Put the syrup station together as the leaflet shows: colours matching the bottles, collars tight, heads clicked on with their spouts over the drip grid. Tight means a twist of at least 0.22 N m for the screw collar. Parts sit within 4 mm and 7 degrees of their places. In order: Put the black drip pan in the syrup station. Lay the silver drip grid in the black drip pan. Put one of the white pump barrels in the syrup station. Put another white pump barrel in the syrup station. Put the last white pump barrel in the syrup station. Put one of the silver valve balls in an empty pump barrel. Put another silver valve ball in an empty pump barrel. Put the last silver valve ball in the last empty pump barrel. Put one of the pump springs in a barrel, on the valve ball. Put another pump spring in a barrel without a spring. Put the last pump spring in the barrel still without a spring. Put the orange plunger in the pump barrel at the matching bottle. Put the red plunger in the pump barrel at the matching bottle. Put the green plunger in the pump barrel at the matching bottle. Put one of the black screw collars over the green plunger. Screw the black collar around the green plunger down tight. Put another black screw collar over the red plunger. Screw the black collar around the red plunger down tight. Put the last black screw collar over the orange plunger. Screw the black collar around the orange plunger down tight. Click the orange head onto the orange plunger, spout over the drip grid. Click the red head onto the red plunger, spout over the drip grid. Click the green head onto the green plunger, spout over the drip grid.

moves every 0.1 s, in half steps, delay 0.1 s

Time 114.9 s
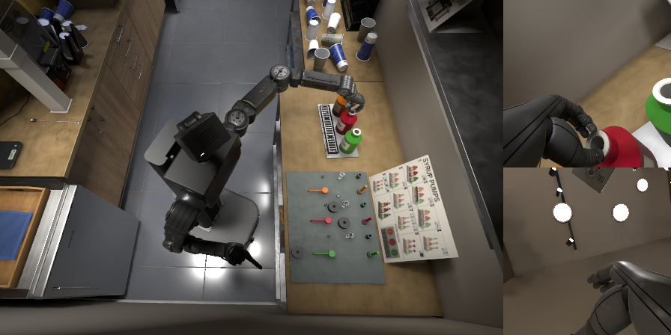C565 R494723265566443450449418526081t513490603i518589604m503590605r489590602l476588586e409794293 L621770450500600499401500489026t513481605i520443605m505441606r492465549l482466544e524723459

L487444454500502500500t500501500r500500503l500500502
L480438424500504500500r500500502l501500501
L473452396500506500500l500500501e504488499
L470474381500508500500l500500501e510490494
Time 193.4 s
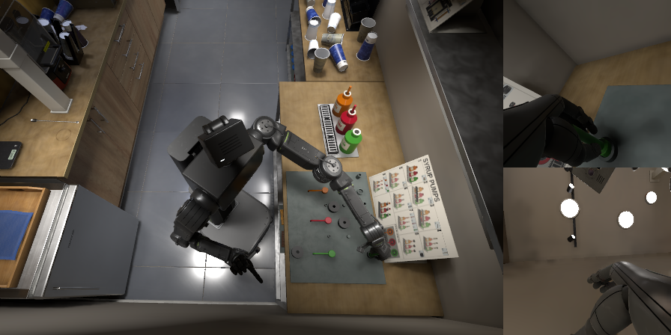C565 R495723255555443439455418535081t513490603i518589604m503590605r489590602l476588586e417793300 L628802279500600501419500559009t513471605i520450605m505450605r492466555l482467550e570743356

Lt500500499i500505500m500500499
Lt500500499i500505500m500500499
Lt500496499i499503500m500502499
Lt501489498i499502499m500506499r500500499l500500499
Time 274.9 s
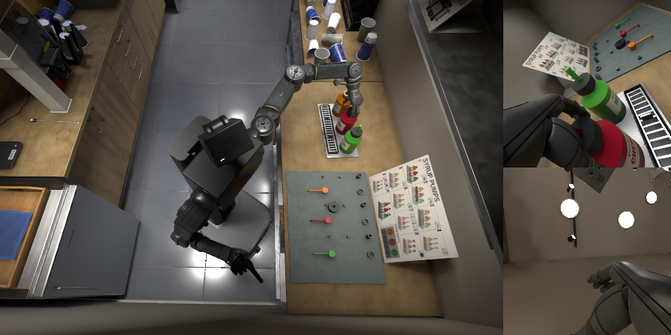C565 R496723255555443439455418535081t513490603i518589604m503590605r489590602l476588586e417793300 L617772453499600500461500592077t513506605i520419606m505413605r492466555l482467550e539722458

L525498481500494500500m500509500
L525498481500462498500i499499500m500509501
L515498487500424498500i500497500m499504501
L501496494500396498500m500496501e415490541
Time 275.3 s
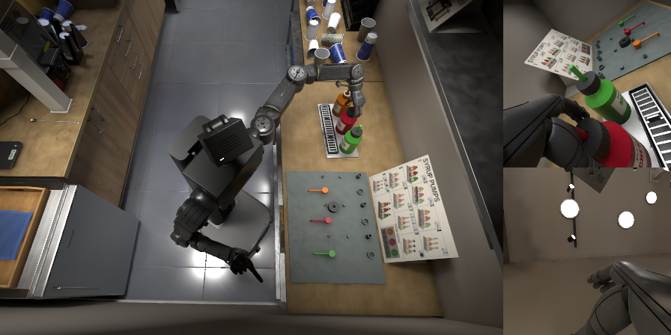C565 R496723256555443439455418535081t513490603i518589604m503590605r489590602l476588586e417793299 L620773451499600500455499590073t513506605i519419606m506422605r492466555l482467550e541722457

L494494499500386498500m500493500
L496494499499384496500
L496494499499390496500
L485494505497424495500
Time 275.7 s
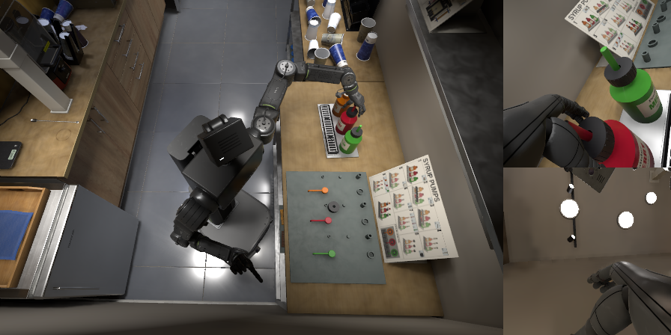C565 R495723256555443439455418535081t513490603i518589604m503590605r489590602l476588586e417793299 L620773451498600501411498545077t513506605i519416606m506417606r492466555l482467550e528718462

L470494516499466496500
L471498518498526500500e474520509
L481500514500572502500
L493502505500604502500i500504501
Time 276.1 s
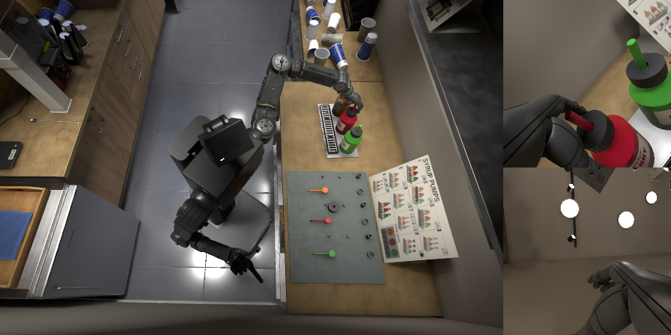C565 R496723255555443439455418535081t513490603i518589604m503590605r489590602l476588586e417793300 L617772453499600500402499517080t513506605i520412605m506416605r492466555l482467550e522713464

L494500499500616500500i501508502
L493498496498620500500i501511503
L495498495498614500500i501511503m501505500
L509498488498582500500i500511503m500507501
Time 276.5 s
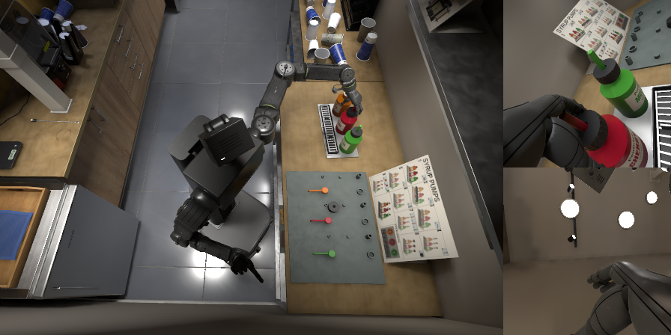C565 R496723255555443439455418535081t513490603i518589604m503590605r489590602l476588586e417793300 L617773453499600500431499572080t513506605i520411604m505410605r492466555l482467550e530722462

L525498479500536500500m500508501
L525498479500476500500m500507501
L513498486502428500500i500499500m500501500
L501496494500396498500i500495499m500498500
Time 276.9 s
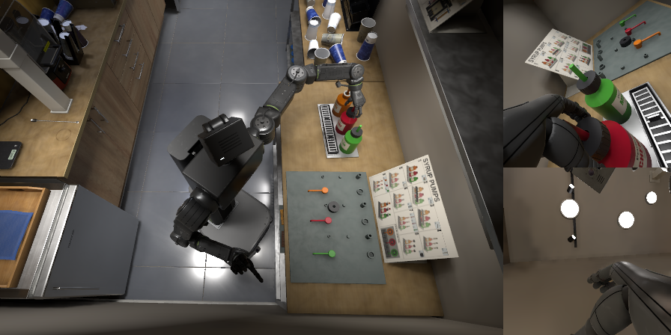C565 R496723256555443439455418535081t513490603i518589604m503590605r489590602l476588586e417793300 L620773451499600500455500589074t513506605i520421607m505418606r492466555l482467550e541722457

L496494499500384498500e419480534
L496492499499382496500m500498500
L496494499499390496500
L484492507499424496500
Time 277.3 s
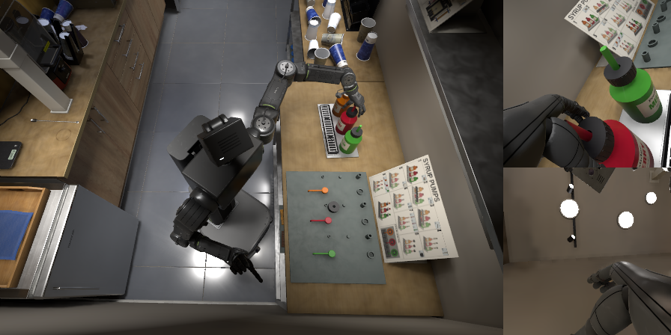C565 R495723256555443439455418535081t513490603i518589604m503590605r489590602l476588586e417793300 L620773451497600501410497545077t513506605i520417606m505416606r492466555l482467550e528719462

L470494516499468496500i500499500
L471496518498526498500
L481500512500572500500
L491500504500604502500i500504501
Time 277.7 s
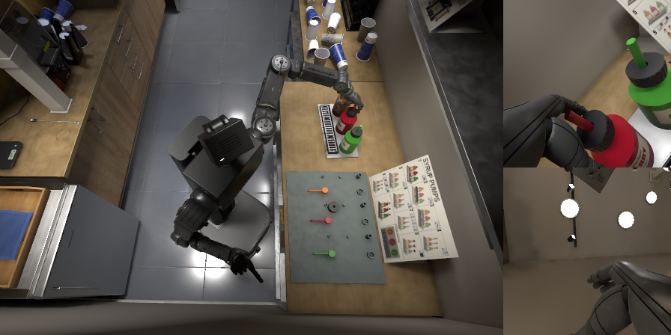C565 R496723255555443439455418535081t513490603i518589604m503590605r489590602l476588586e417793299 L617773453499600500402499518080t513506605i520412604m505416606r492466555l482467550e522714464

L494500499500616500500i500509502
L493498496498620500500i500511503
L495498497498614500500i500512503m501506500
L509498488498582500500i500511503
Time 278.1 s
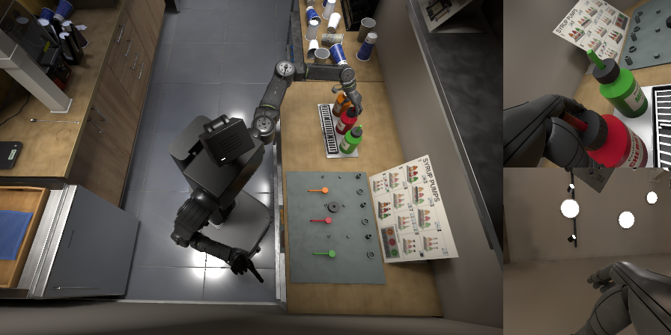C565 R496723255555443439455418535081t513490603i518589604m503590605r489590602l476588586e417793299 L617773453499600500438499578080t513506605i520412604m505411605r492466555l482467550e534722460

L525498479500536500500i500509502m501508500
L525498479500476500500m501507500
L513498486500428500500i500499500m500501501
L501496494500396498500i500495499m500498500e416492537
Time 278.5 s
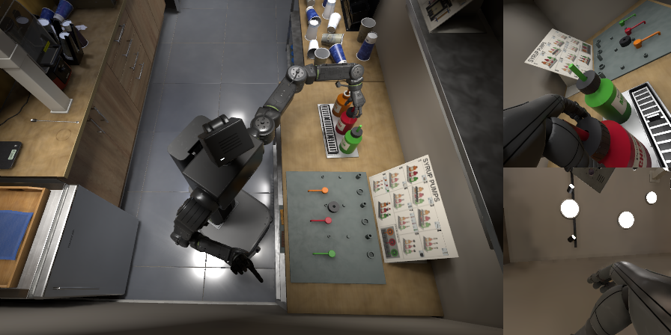C565 R496723256555443439455418535081t513490603i518589604m503590605r489590602l476588586e417793299 L620773451499600500455500589073t513506605i520422606m506418605r492466555l482467550e541722457

L496494499500384498500i500494499m500497500
L497492497501382496500m500498500
L496494499499390496500
L484494507497424495500e461464510
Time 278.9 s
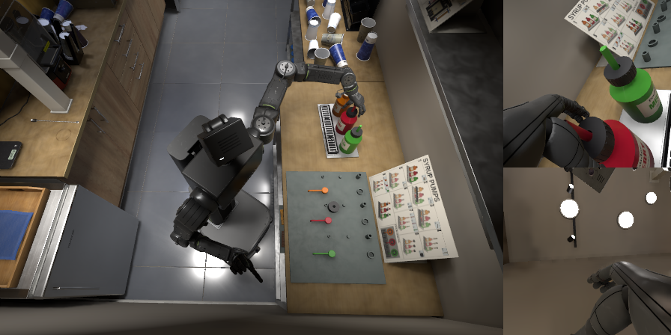C565 R495723256555443439455418535081t513490603i518589604m503590605r489590602l476588586e417793300 L620773451498600501410498545077t513506605i520416606m506416605r492466555l482467550e528719462

L470494516497468495500e461484510
L471498518498526500500e478518508
L481500512500572500500e506538501
L493500505500604500500e536550493
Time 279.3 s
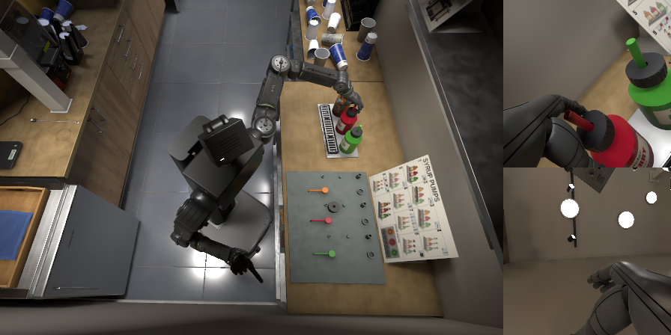C565 R496723255555443439455418535081t513490603i518589604m503590605r489590602l476588586e417793300 L617773453499600500402499518080t513506605i520412604m505415605r492466555l482467550e522715464

L494500499500616500500i500508502
L493498496500620500500i500510503
L495498497500614500500i500511503m501506501
L509498488498580500500i500510503m501507501
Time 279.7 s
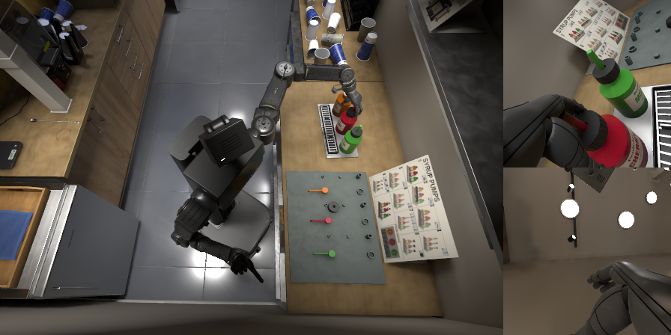C565 R496723255555443439455418535081t513490603i518589604m503590605r489590602l476588586e417794299 L617773453499600500431499572080t513506605i520411604m504411605r492466555l482467550e530722462

L525500479498536500500i500508502m501508501
L525500479500476500500m501507500
L513498486502428500500i500499500m500501500
L501494496502396500500i500496499m500498500
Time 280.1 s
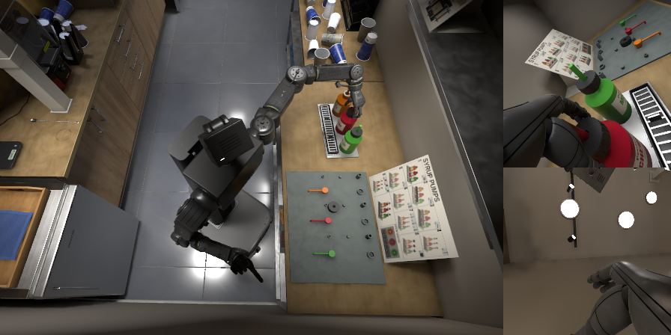C565 R496723256555443439455418535081t513490603i518589604m503590605r489590602l476588586e417794299 L620773451499600499455500590074t513506605i520421607m506418605r492466555l482467550e541723457

L496492499500384498500i500495499m500497500e419480536
L496492499499382496500m500498500e433468524
L497494497499390496500
L484494507497424495500
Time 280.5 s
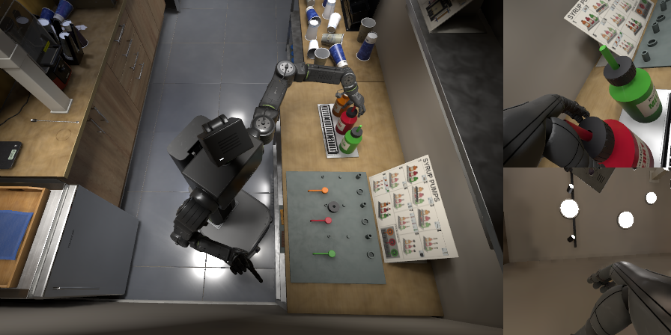C565 R495723256555443439455418535081t513490603i518589604m503590605r489590602l476588586e417793300 L620773451498600501411497545077t513506605i520416606m506416605r492466555l482467550e528720462

L470494516499466496500
L471496518498526498500
L481500512500572500500
L493500505500604500500
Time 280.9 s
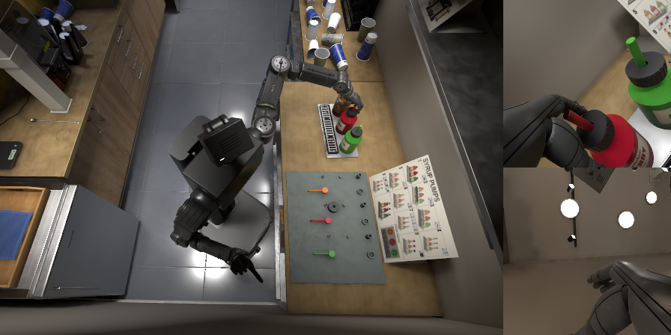C565 R496723255555443439455418535081t513490603i518589604m503590605r489590602l476588586e417793300 L617773453499600500402499518080t513506605i521412605m505416605r492466555l482467550e522715464

L494500499500616500500i500508502
L493498496500620500500i500510502
L492498498498614500500i500511503m501506501
L494496501498582500500i500510502m501507501
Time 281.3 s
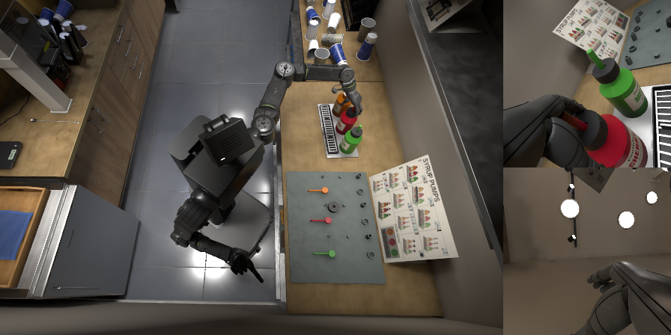C565 R496723255555443439455418535081t513490603i518589604m503590605r489590602l476588586e417793300 L617773453499600500431499572080t513506605i520411604m504411605r492466555l482467550e530722462

Lm502508501
Li500506501m501508500
Lm501509500
Li499503501
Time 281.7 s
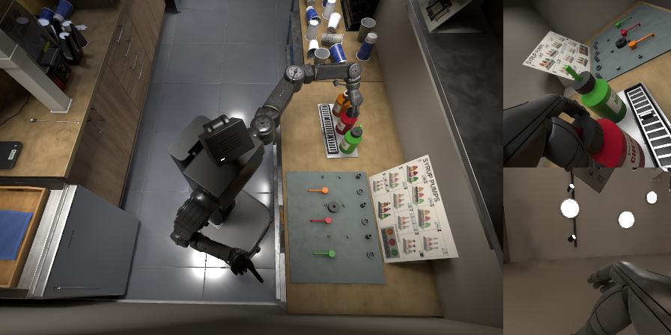C565 R496723255555443439455418535081t513490603i518589604m503590605r489590602l476588586e417793300 L617773453499600500460500592078t513506605i520418605m505412605r492466555l482467550e539723458

L498498500m501509501
L510498490i499502501m502510501
L523498478500494500500i499501501
L523498480500462500500i499500500m501509500
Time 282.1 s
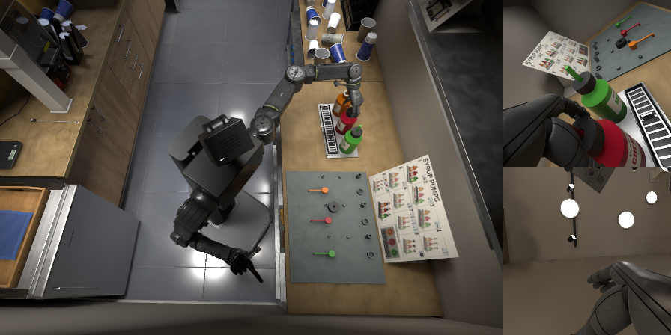C565 R496723256555443439455418535081t513490603i518589604m503590605r489590602l476588586e417793300 L618773452499600500460500592076t513506605i520419606m506416605r492466555l482467550e540723457

L515498487500426498500i500498499m500505500e443504527
L503496495500398498500i500497499m499496500
L497494497500386498500m499493500
L495492497498382498500
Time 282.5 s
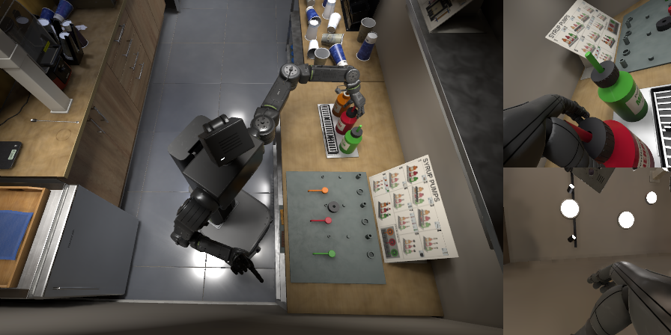C565 R496723256555443439455418535081t513490603i518589604m503590605r489590602l476588586e417793300 L621774451498600501426498567075t513506605i519417606m506421606r492466555l482467550e534723460

L494494499499390496500
L484494507499424494500
L472496516499468496500m500499500
L471498518498526500500e476516507
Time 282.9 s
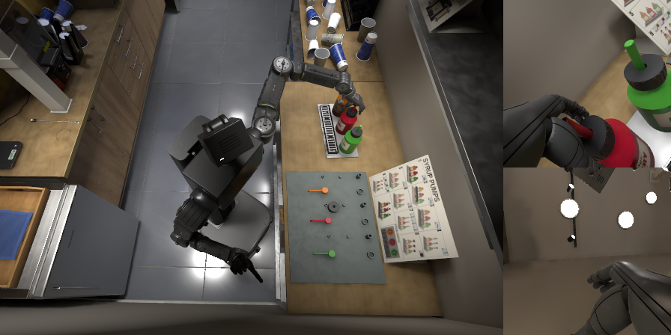C565 R496723256555443439455418535081t513490603i518589604m503590605r489590602l476588586e417793300 L619773451499600500401499515077t513506605i519416606m505416605r492466555l482467550e525716463

L481500514500572502500e503546503
L492500507500604500500e537554492
L494498499500616500500i501508502
L493498492498620500500i502511503m501503500
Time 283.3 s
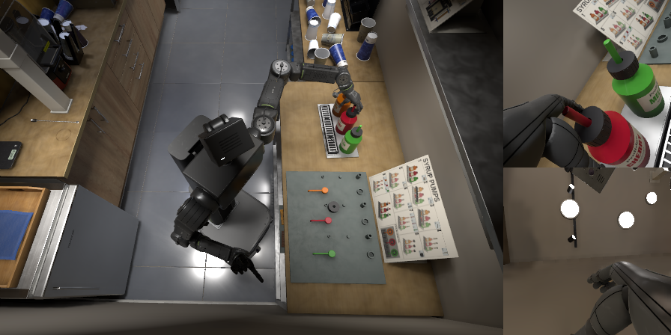C565 R496723256555443439455418535081t513490603i518589604m503590605r489590602l476588586e417793299 L617773454499600500414499551080t513506605i516407602m504413605r492466555l482467550e524720464

L492496490498614500500i502513503m502505500
L508496483498582500500i503513504
L525496477498538500500m502507501
L527498477500470500500m502506501
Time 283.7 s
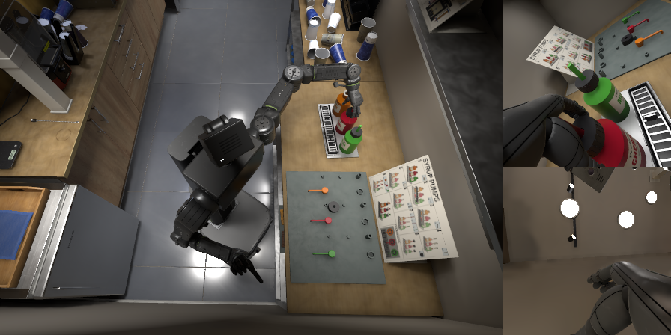C565 R495723255555443439455418535081t513490603i518589604m503590605r489590602l476588586e417793299 L618773452500600500457500590076t513506605i520419606m505415605r492466555l482467550e538724458

Re502500500 L516498485502414500500i500498499m500501500e443484529
L501496494502376500500i499495499m499498500e410472540
L495490497501372496500
L497488495497408493500i500497499
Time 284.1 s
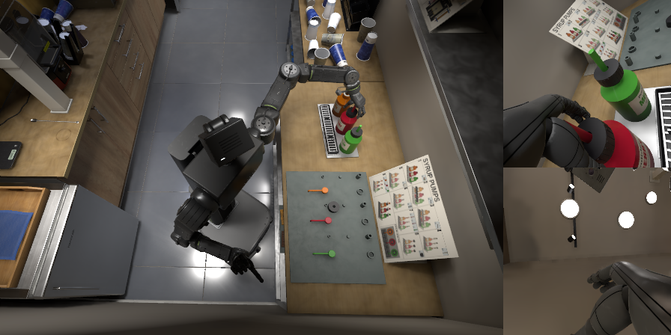C565 R496723256555443439455418535081t513490603i518589604m503590605r489590602l476588586e417793300 L621774450497600501420497560076t513506605i520418606m505417605r492466555l482467550e533721460

L499492496497452493500m500499500
hold
Li500499500
hold
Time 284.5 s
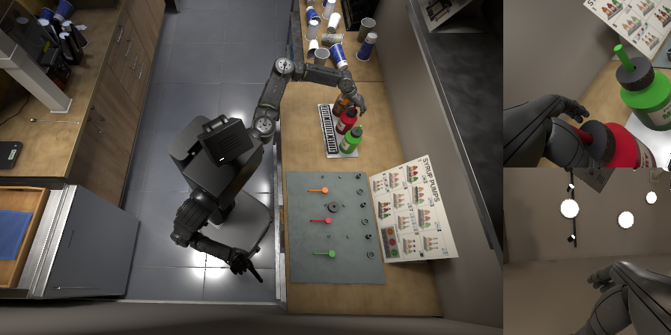C565 R496723256555443439455418535081t513490603i518589604m503590605r489590602l476588586e417793300 L621773450500600500406500533077t513506605i520416605m505416605r492466555l482467550e527717463

Lt500497500i500504500m500502500
Lt500492500i500510500m500508500
Lt500489500i500512500m500512500
L498498498t500489500i500512500m500512500
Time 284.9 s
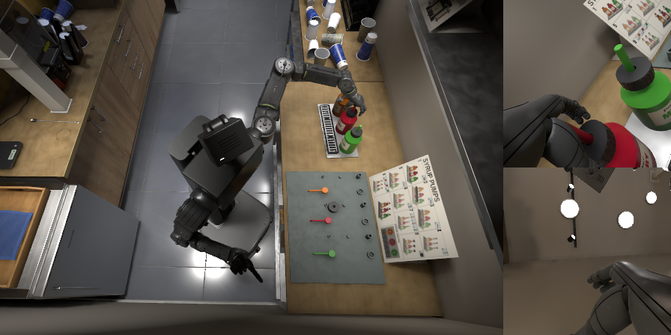C565 R495723256555443439455418535081t513490603i518589604m503590605r489590602l476588586e417793300 L621773450500600500406500533066t513501605i520423605m505421605r492466555l482467550e526717463

Lt499490500i500510500m500512500
Lt499491500i500505500m500505500
Lt500501500i500499500m500500499
Lt501494500i499503500m500503499
Lt501487498i499508499m500507498r500500498l500500498
Lt501480497i499511499m500510498l501500498
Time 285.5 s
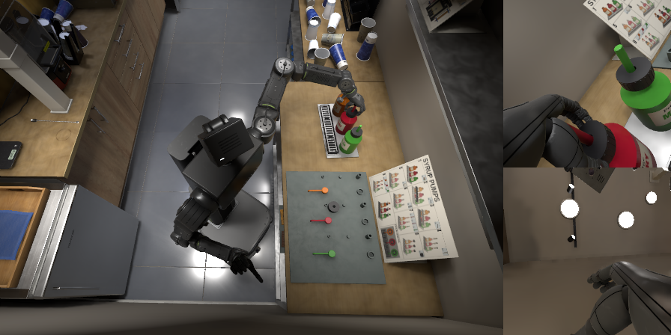C565 R496723256555443439455418535081t513490603i518589604m503590605r489590602l476588586e417793300 L621773450500600500406500533048t513492605i520431606m505430605r492466555l482467550e527717463

Lm500510498r500500497
Lt501480497i499512498m500512498l501500498
Lr500500498
L498496500500506500500m500511498r500500498l500500498
L498496500500514500500i499511499r500500498l500500498
L498498500500536500500
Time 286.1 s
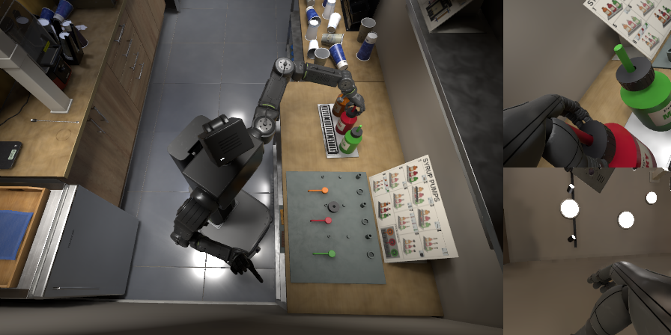C565 R496723256555443439455418535081t513490603i518589604m503590605r489590602l476588586e417793300 L621773450500600500406500534046t513491605i520433605m505432605r492466551l483467546e527717463

L496498499500556500500r500500498l500500498
L496498499500572500500
L497498497500576500500t496480497r500499498l500499499
L497498497500570500500t492481497l500499499
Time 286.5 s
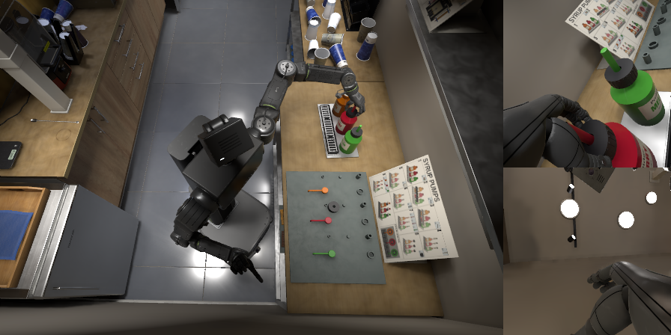C565 R496723256555443439455418535081t513490603i518589604m503590605r489590602l476588586e417793300 L621773450499600500419500558045t519490605i520432605m504432605r492466549l482467544e530720461

L498498500500558500500
L498496502500538500500t487481496r499499499l500499499
Lt485481496m502510498
L500498502t483481496
